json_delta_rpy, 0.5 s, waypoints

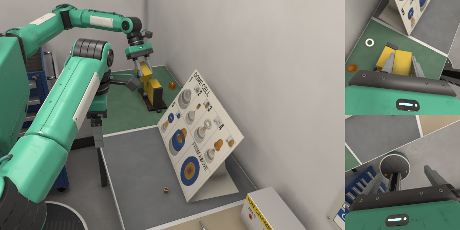R 421 -219 316, 0 0 -100, 0 -100 0, 110. L 587 307 182, 26 -50 -82, -87 -48 1, 40. Camera 483 -848 834, 16 78 -60, 99 -15 7

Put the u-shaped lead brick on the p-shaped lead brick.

{"right": {"position": {"x": -0.2, "y": -0.1, "z": -0.4}}, "left": {"position": {"x": 29.9, "y": 79.5, "z": 10.1}, "rotation": {"roll": -21.3, "pitch": -12.0, "yaw": -13.7}, "grip": 0.00}}
